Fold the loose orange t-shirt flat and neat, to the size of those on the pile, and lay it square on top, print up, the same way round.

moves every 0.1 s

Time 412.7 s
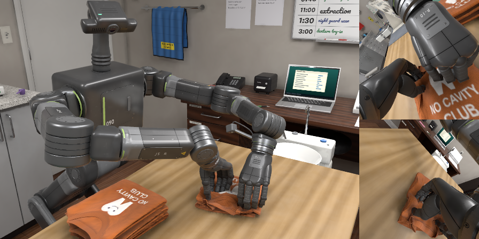C520 R521629455504600499544500590024t514518625i521556626m504559626r488557622l472561609e442566406 L544629442495600502544500590019t514472625i521439626m504438625r488442622l472440610e540583536

R501503504i500492499m500494500r500494499l500494500 L502503505t500493500m500505500r500506500l500506500
R501503504i500492498m500494500r500494500l500494500 L502503505t501492499i500508499m500506500r500506499l501506500
R501502504m500494499r500495500l500494500 L502503505t501491499i500503499m500506500r500506499l501506500
Rm500494500r500495500l500494500 Lt500495499m500506499r500506499l500506500
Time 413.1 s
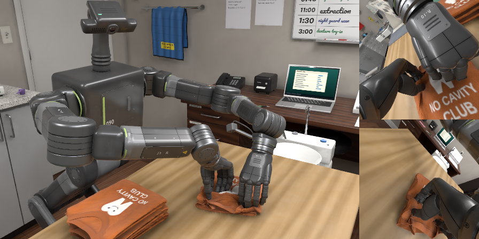C520 R522629457504600499544500590019t514516625i521548625m504553626r488550622l472553610e443566406 L544629443495600502544500590012t515469626i522442627m504442626r487448622l472447610e540583537

R500502502m500494499 L501504504t500495499i499504499m500502499r500503500l500503499
Rt502516498i499496499m501498499 Lt502482494i499512496m500505497r500501500l500500499
Rt503531493i498488495m501495497 L501503503t503468487i498519493m501508496
Rt505543486i498482491m501492495 Lt505460481i498523490m501511495
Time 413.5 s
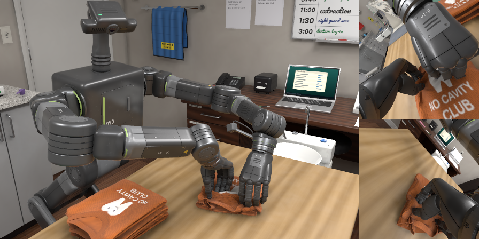C520 R522629457504600498544500590014t514519625i521547624m504549625r487548622l472549609e443566406 L544629443495600502544500590008t515466625i521443626m504444625r487450622l472450609e540583537

Rt505542484i499481490m501490495
Li499522490
R499503501t506538484m501491495 Lm500511495r501503499
Rt506538484m499490495 Lt504464481l500501500
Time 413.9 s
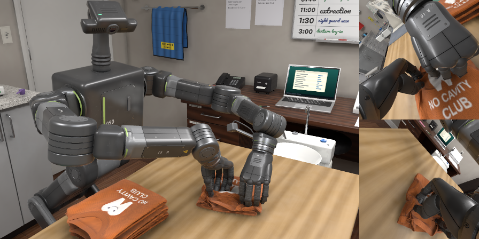C520 R522629457504600498544500590005t514527624i521547624m507548624r487548622l472549609e443566406 L545629444495600502544500590003t515463624i521444626m504445625r487449622l472449609e540583538

Li499523490
hold
Rt506539484m501489495 Lr500503499
hold
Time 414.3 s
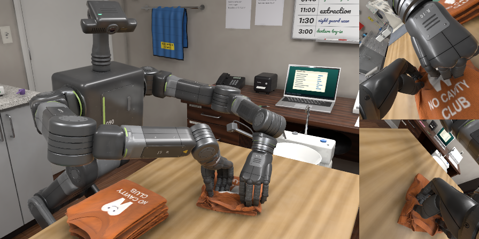C520 R522629457504600498544500590005t513527624i521547625m503547625r487548622l472549609e443566406 L544629444495600502544500590003t515463624i520444626m503445625r487449622l472450609e540583537

hold
Lr501503499
Rt506540483 Lm502511495
hold
Li500523490
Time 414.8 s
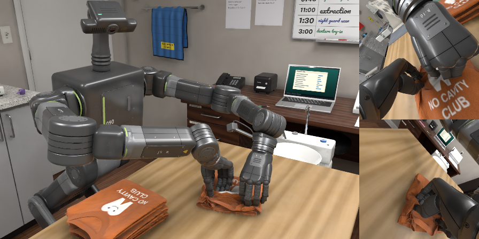C520 R522629457504600498544500590004t513528624i521547625m502547625r487547622l472549609e443566406 L545629444495600502544500590003t515463624i520445626m505445625r487450623l472450609e540583537

Lt505463481
hold
Li499523489
Ll500501500
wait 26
R499501502 L500500502
R499498502 L500498502
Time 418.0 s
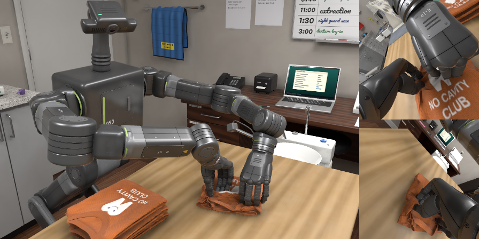C520 R522629457504600498544500590004t513528624i521547625m502547625r487547622l472549609e443566406 L545629444495600502544500590003t516463625i522445626m505445625r487450623l472451609e540583537

R499495502 L500494502
R499492502 L500491502
R499489502 L500488502
R499488502 L499488501
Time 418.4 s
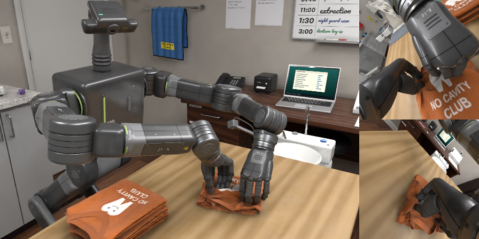C520 R522626457503600499544500590003t514529624i521548625m502547626r487547622l472549609e442564406 L545626444495600503544500590003t516463625i522445626m505445626r487450623l472451609e541582538

R499488501 L499487501
R499488501 L500487501
R499488501 L500488501
R499489502 L500489501r500503499
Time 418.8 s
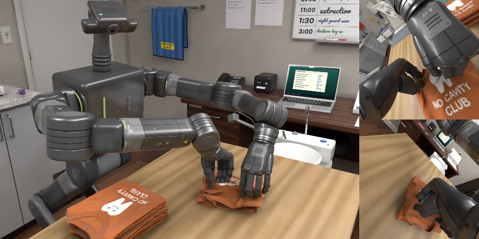C520 R522622458503600499544500590003t514529624i521548625m502547626r487547622l472549609e442563406 L545621444495600502544500590003t516463625i522445626m505445626r487450623l472451609e541580538

R500491501500500501500 L500490501
R500492501 L500492501
hold
L499498501
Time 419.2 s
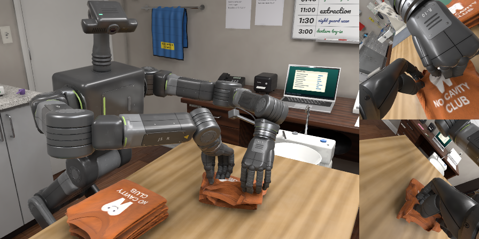C520 R522619458503600499544500590003t514529624i521548625m502547626r487547622l472549609e442561407 L545619444495600503544500590003t516463625i522445626m505445626r487450623l472451609e541578538

hold
R499499501
Re501497501
hold
hold
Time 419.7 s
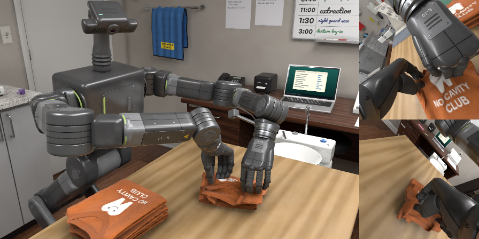C520 R522619458502600499544500590003t514529624i521548625m502547626r487547622l472549609e442560407 L545619444495600503544500590003t516463625i522445626m505445626r487450623l472451609e541578538

hold
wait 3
R499496501 L500495501
R500492502 L500491502
R500487503 L500487502
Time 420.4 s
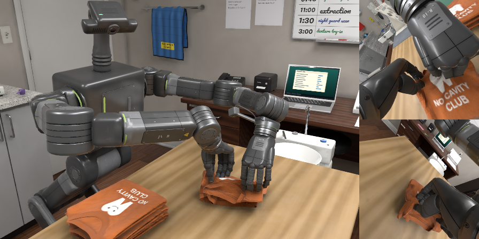C520 R522617458503600499544500590003t514529624i521548625m502547626r487547622l472549609e442560407 L545617444495600503544500590003t516463625i522445626m505445626r487450623l472451609e541578538

R500485503 L500485503
R500484503 L500484503
R501484503 L500483504e500489500
R501483504 L501482503
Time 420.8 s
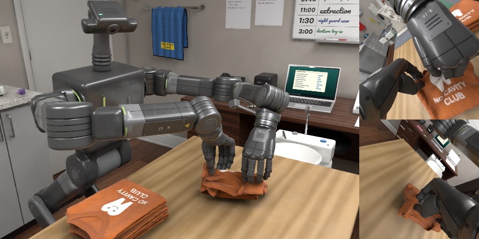C520 R523611459502600499544500590003t514529624i521548625m502547626r487547622l472549609e442557407 L546611445495600502544500590003t516463625i522445626m505445626r487450623l472451609e541575538

R500483504500500499500 L501482503
R500484503 L500485503
R500485502 L500485503
R501487502 L500486503
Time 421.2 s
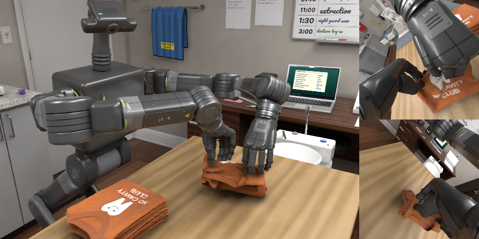C520 R523605460504600499544499590003t514529624i521548625m502547626r487547622l472549609e442555408 L546605446495600502544500590003t516463625i522445626m505445626r487450623l472451609e541571538

R500489503 L500489503
R500493502 L500493502
hold
hold
R499499501
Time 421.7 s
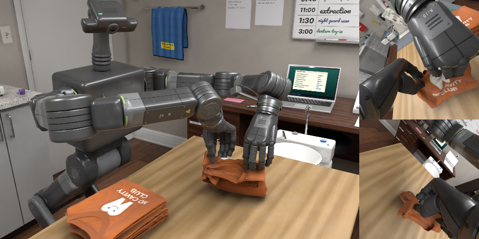C520 R523603460503600499544500590003t514529624i521548625m502547626r487547622l472549609e443554409 L547603446495600503544500590003t516463625i522445626m505445626r487450623l472451609e541570538

hold
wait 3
R499495501499500500500e500493502 L499495501
R499490501 L499490502
R499486502 L499486502
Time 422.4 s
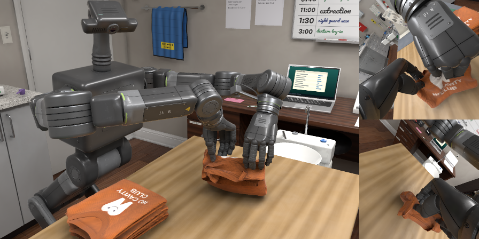C520 R523601460503600498543500590003t514529624i521548625m502547626r487547622l472549609e442552409 L546601446495600503544500590003t516463625i522445626m505445626r487450623l472451609e541569538

R500485502 L499484502
R500483502 L500483501
R500481501 L500482501
R499480502 L499481502
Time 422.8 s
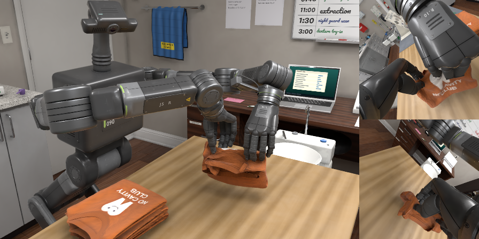C520 R524595461503600498543500590003t514529624i521548625m502547626r487547622l472549609e443549410 L547595447495600502544500590003t516463625i522445626m505445626r487450623l472451609e541566537

R499481502 L499481502e497487500
R500481502 L499480502e497487498
R500481502 L500481502
R500482502 L500482502500499500500
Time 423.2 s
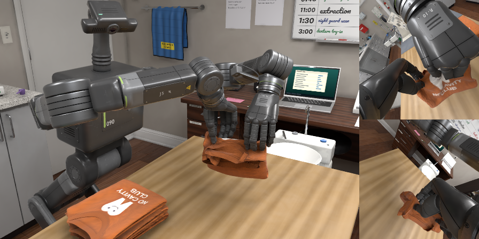C520 R524589461503600498543500590003t514529624i521548625m502547626r487547622l472549609e443546411 L547588447495600502544500590003t516463625i522445626m505445626r487450623l472451609e540561537

R499483502 L500484502
R499486502e501492504 L499486502
R499488501 L499488502
R499492501 L499492501
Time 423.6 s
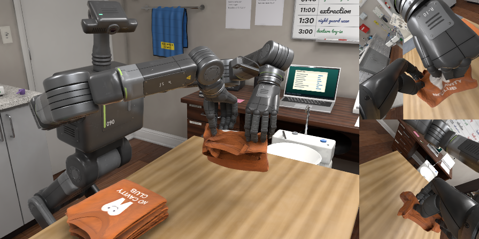C520 R524582461503600498544500590003t514529624i521548625m502547626r487547622l472549609e443543412 L547582448495600502543500590003t516463625i522445626m505445626r487450623l472451609e539559536

hold
hold
hold
hold
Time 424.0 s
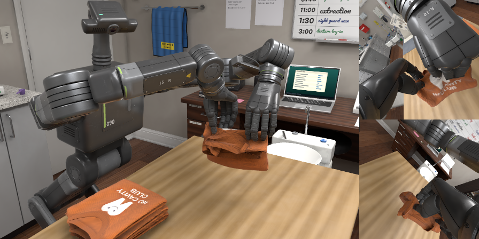C520 R524581461503600498544500590003t514529624i521548625m502547626r487547622l472549609e443543413 L547581447495600502543500590003t516463625i522445626m505445626r487450623l472451609e539558536

hold
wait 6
B500499499
B495493491
L499499501 B486482474
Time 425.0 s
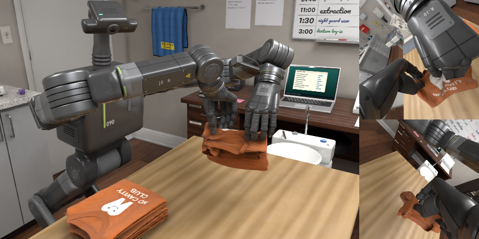C520 R523582460503600498544501590003t513529624i521548625m502547626r487547622l472549609e441543412 L546582446495600502544500590003t516463625i522445626m505445626r487450623l472451609e538558534

B477470457
B471463446
B469461443
B473466450
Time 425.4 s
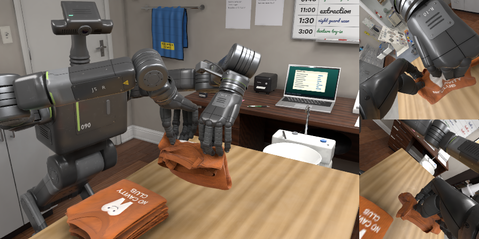C520 R491581441503600498557500582003t513529624i521548625m502547626r487547622l472549609e404543406 L512581423496600503557499582003t516463625i522445626m505445626r487450623l472451609e520558513

B482476465
B492490485
hold
hold
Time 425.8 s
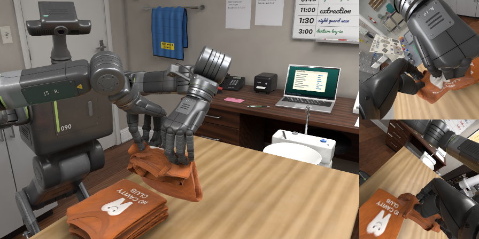C520 R479581435503600498562500578003t513529624i521548625m502548626r487547622l472549609e391543406 L499581416496600503562500579003t516463625i522445626m505445626r487450623l472451609e511558504

hold
hold
hold
hold
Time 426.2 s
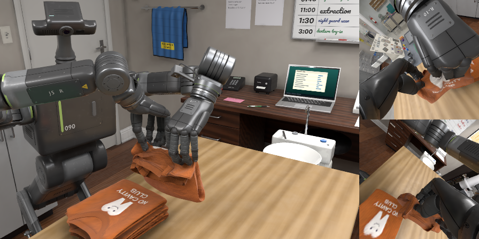C520 R479581435503600497562500578003t513529624i521548625m502548626r487547622l472549609e390543405 L499581416496600503562500579003t516463625i522445626m505445626r487450623l472451609e511558504

hold
R502500501
hold
hold
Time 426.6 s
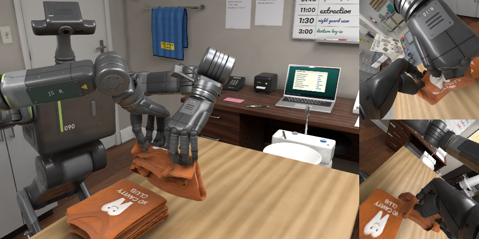C520 R480581435503600497562500578003t513529624i521548625m502548626r487547622l472549609e390543405 L499582416496600503562500579003t516463625i522445626m505445626r487450623l472451609e511558504

hold
hold
hold
hold
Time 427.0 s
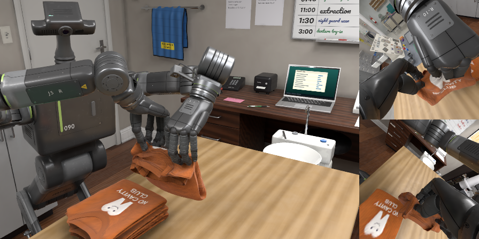C520 R480581435503600497562500578003t513529624i521548625m502548626r487547622l472549609e390543405 L499582416496600503562500579003t516463625i522445626m505445626r487450623l472451609e511558504

hold
hold
hold
hold
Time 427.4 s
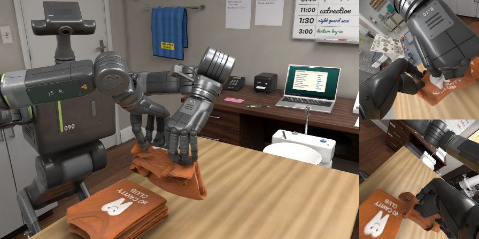C520 R480581435503600497562500578003t513529624i521548625m502548626r487547622l472549609e390543405 L499582416496600503562500579003t516463625i522445626m505445626r487450623l472451609e511558504

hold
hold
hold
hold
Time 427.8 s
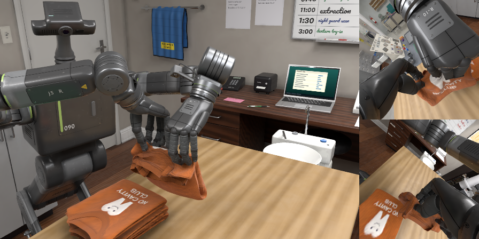C520 R480581435503600497562500578003t513529624i521548625m502548626r487547622l472549609e390543405 L499582416496600503562500579003t516463625i522445626m505445626r487450623l472451609e511558504

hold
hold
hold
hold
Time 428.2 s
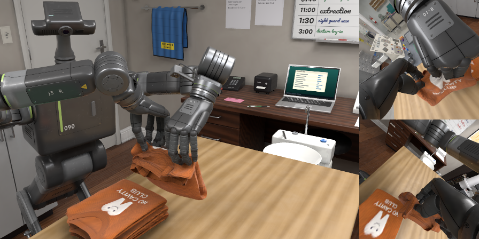C520 R480581435503600497562500578003t513529624i521548625m502548626r487547622l472549609e390543405 L499582416496600503562500579003t516463625i522445626m505445626r487450623l472451609e511558504

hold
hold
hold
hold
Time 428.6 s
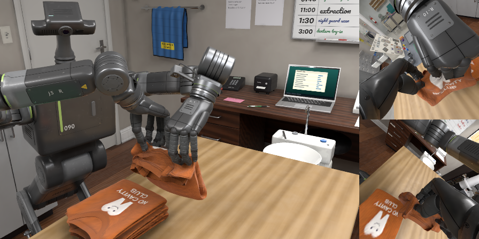C520 R480581435503600497562500578003t513529624i521548625m502548626r487547622l472549609e390543405 L499582416496600503562500579003t516463625i522445626m505445626r487450623l472451609e511558504

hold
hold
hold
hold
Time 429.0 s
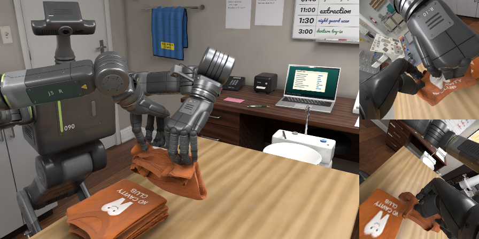C520 R480581435503600497562500578003t513529624i521548625m502548626r487547622l472549609e390543405 L499582416496600503562500579003t516463625i522445626m505445626r487450623l472451609e511558504

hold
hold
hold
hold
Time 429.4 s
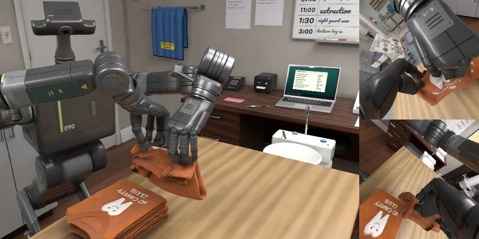C520 R480581435503600497562500578003t513529624i521548625m502548626r487547622l472549609e390543405 L499582416496600503562500579003t516463625i522445626m505445626r487450623l472451609e511558504

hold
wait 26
R497499503 L497499504
R495499506 L495499506
R494499508 L494499508
